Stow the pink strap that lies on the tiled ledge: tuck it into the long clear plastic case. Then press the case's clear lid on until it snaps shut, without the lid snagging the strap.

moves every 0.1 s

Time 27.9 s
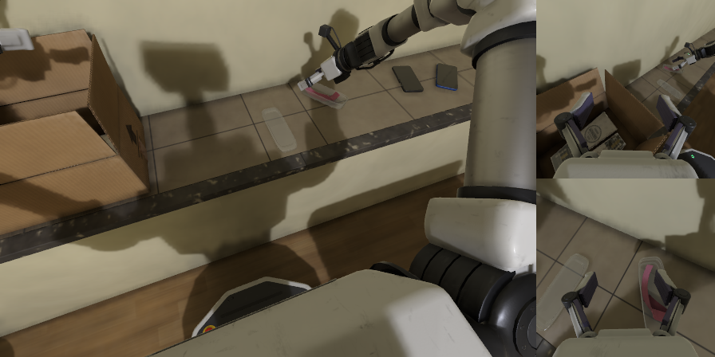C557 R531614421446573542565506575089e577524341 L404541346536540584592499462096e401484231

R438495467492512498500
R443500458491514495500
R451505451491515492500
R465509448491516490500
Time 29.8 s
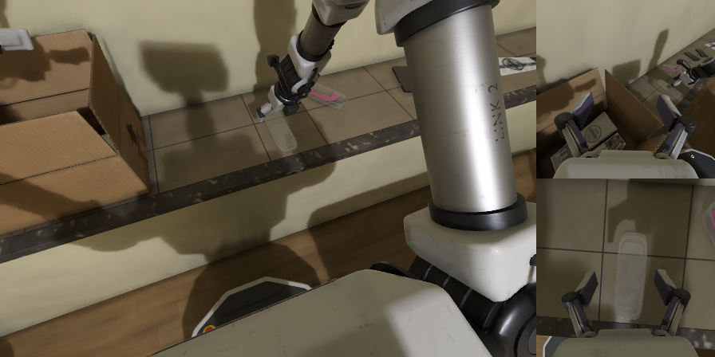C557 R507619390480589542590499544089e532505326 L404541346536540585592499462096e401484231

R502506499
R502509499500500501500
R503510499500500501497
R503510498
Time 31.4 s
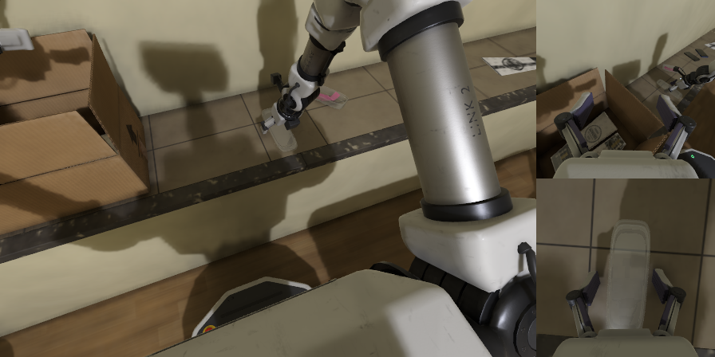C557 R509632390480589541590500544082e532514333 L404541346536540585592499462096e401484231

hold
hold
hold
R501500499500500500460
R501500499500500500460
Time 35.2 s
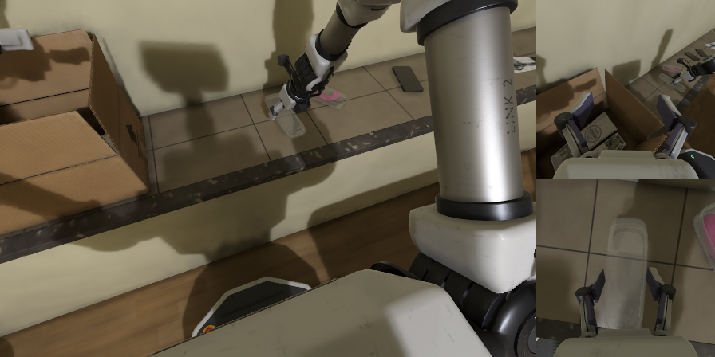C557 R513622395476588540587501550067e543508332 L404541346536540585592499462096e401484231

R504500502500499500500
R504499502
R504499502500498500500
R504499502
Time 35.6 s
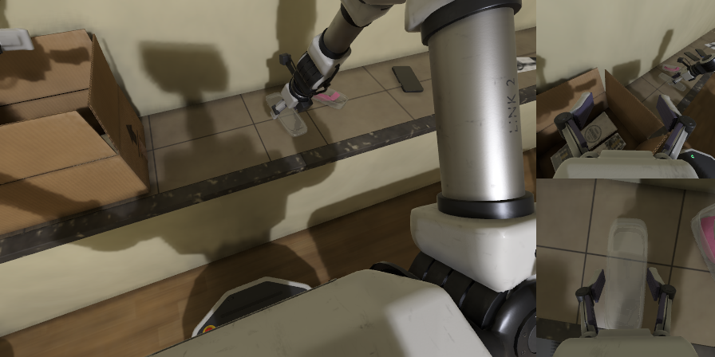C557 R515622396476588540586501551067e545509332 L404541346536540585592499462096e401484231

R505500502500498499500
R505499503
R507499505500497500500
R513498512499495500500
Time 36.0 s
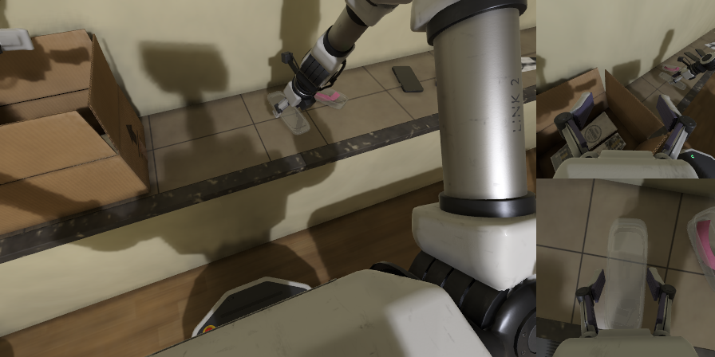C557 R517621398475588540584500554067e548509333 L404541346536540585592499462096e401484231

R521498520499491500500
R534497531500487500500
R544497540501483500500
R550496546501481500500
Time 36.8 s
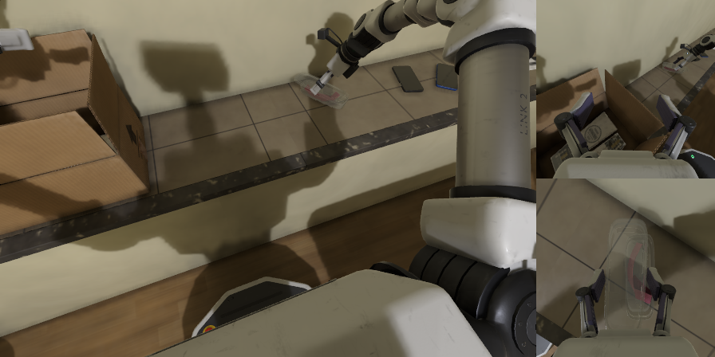C557 R546619425461589525556501583067e573529345 L404541346536540585592499462096e401484231

R512508512501495500500
R504506505501498500500
R500502501
R499499499
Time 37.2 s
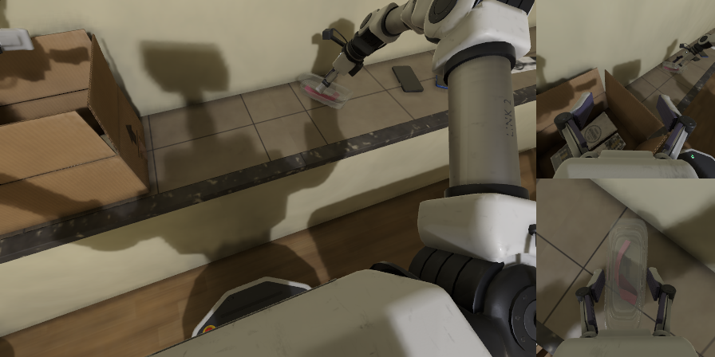C558 R549622429460589524552501585067e574535347 L404541346536540584592499462096e401484231

hold
hold
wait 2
R499498500
hold
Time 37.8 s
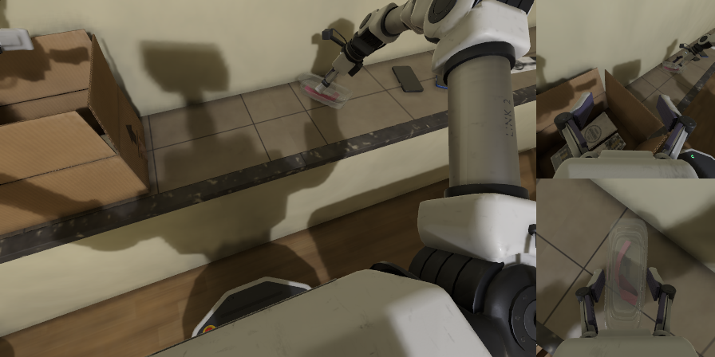C557 R549622429460589524552501585067e574535347 L404541346536540585592499462096e401484231

hold
hold
R500505499501499500500
R500511499
R500512499
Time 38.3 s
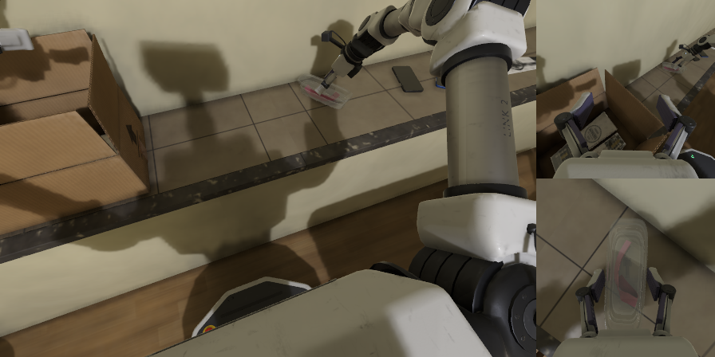C557 R549624429460589524551500586067e573536348 L404541346536540585592499462096e401484231

R500509499
R500507499
R500507499
R500507499
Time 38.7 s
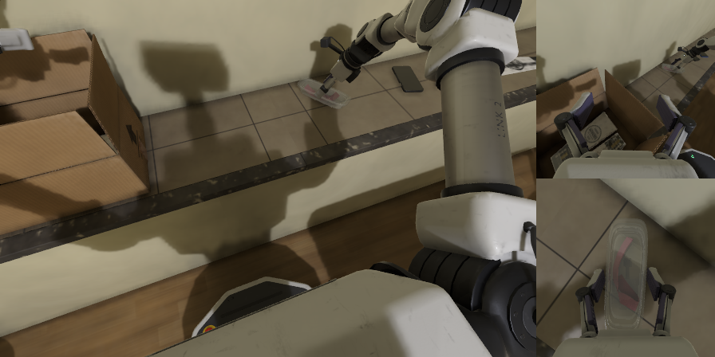C557 R549628429460589524551500586067e573538349 L404541346536540585592499462096e401484231

R500508499
hold
R500508499
hold
hold
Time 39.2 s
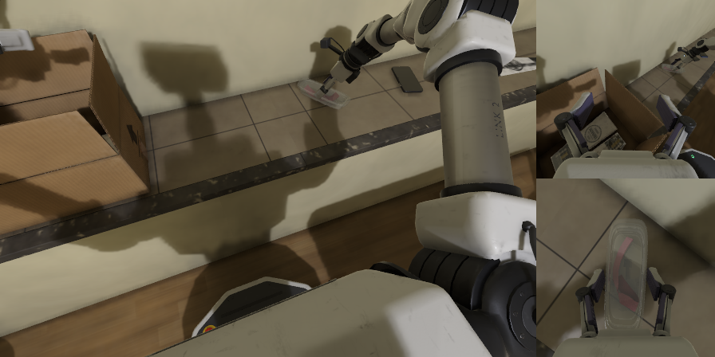C557 R549628430460588524551500586067e573539350 L404541346536540585592499462096e401484232

R500509499
R500511499
hold
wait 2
R500505499
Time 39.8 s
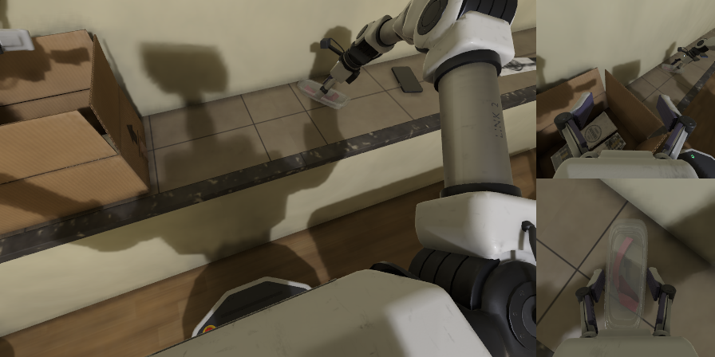C557 R549628430460588524551500586067e573539350 L404541346536540585592499462096e401484232

R500501499
R500497499
R500493498
R500492498
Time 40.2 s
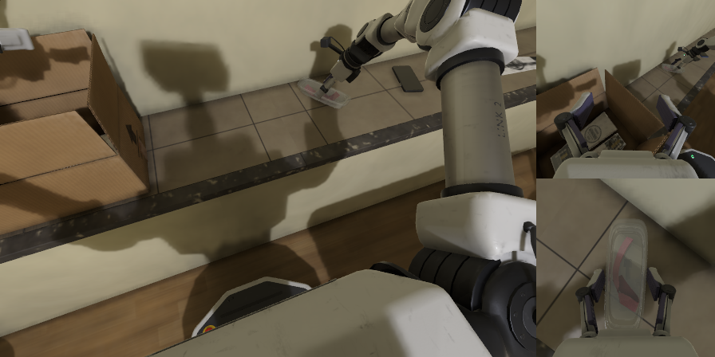C558 R549627429460588524551500586067e573538348 L404541346536540584592499462096e401484231

hold
hold
hold
R500501500
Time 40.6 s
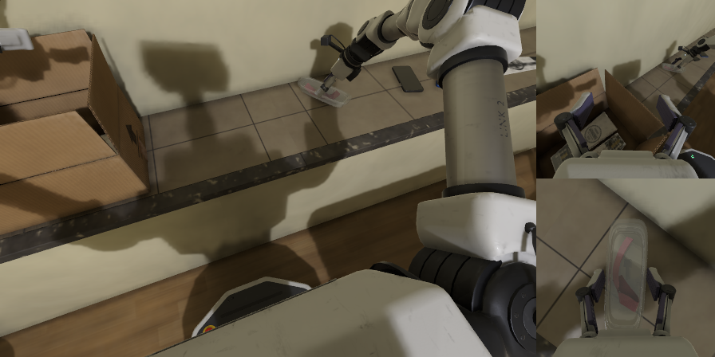C557 R549626429460589524551500586067e573537348 L404541346536540584592499462096e401484231

R500503499
R500504499
R500503499
hold
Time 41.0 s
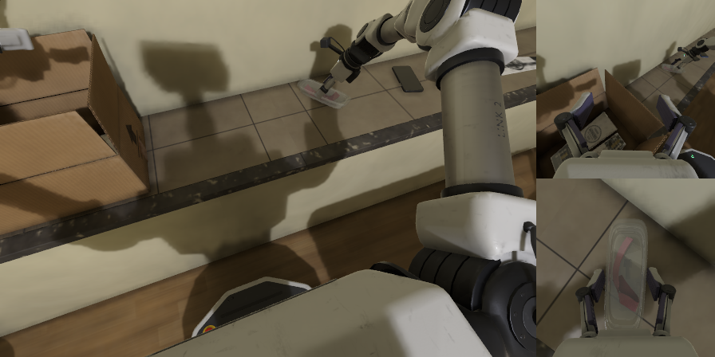C557 R549628429460588524551500586067e573538348 L404541346536540584592499462096e401484231

R500499499500500500521
hold
hold
hold
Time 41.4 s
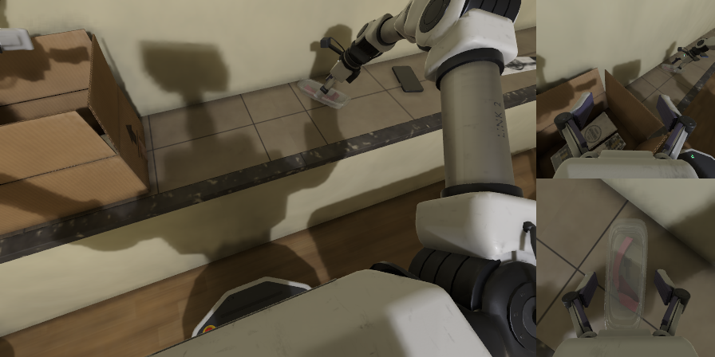C557 R549628429460589524551500586088e573538349 L404541346536540585592499462096e401484231

R500497499500500499503
R501487498
R503474497500500500503
R509463493
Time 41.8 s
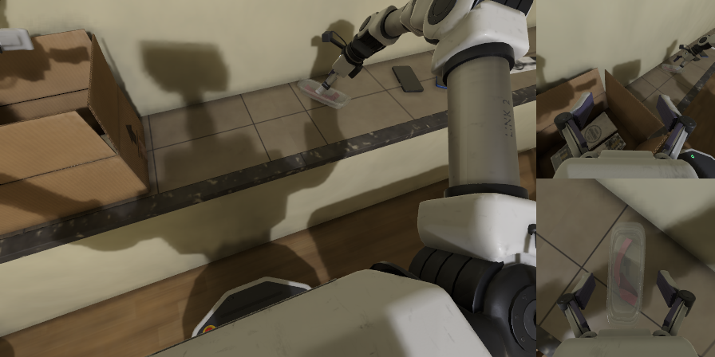C558 R550622428460589524551500586094e574535347 L404541346536540584592499462096e401484231

R515459490
R515466490
R512475492
R506487495
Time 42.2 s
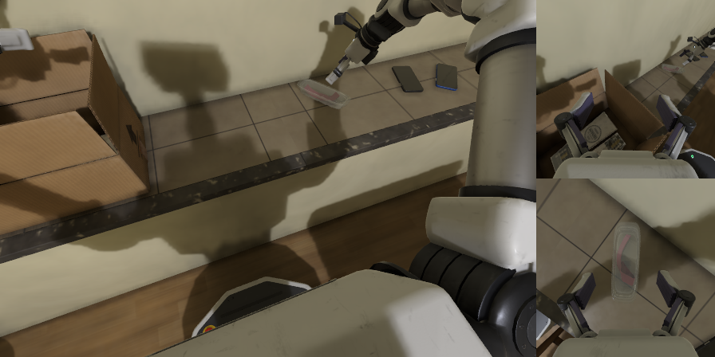C557 R555609425460589524551500586094e580526342 L404541346536540585592499462096e401484231

hold
R500499499
hold
hold
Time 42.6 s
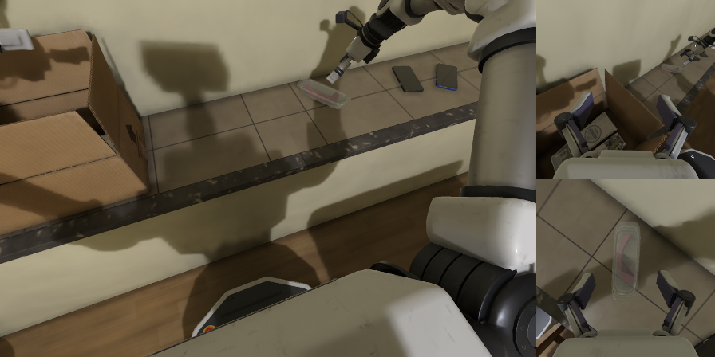C557 R555609425460589524551500586094e581526341 L404541346536540584592499462096e401484231

hold
hold
hold
hold
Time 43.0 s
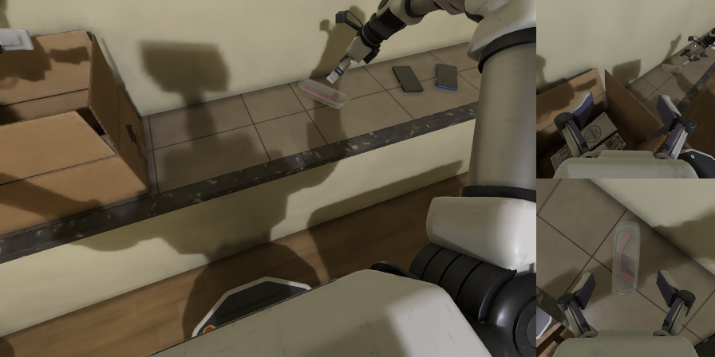C557 R555609425460589524551500586094e581526341 L404541346536540584592499462096e401484231

hold
hold
hold
hold
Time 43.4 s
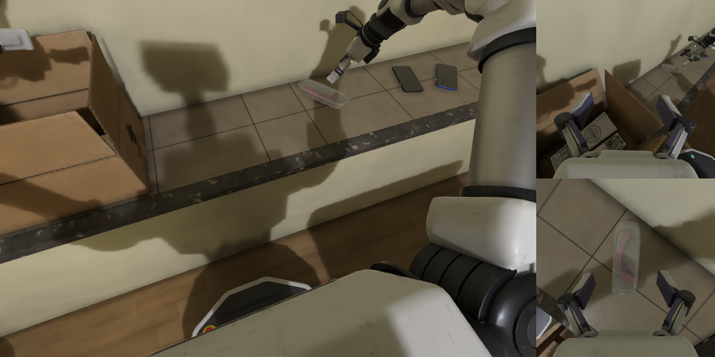C557 R555609425460589524551500586094e581526341 L404541346536540584592499462096e401484231

done
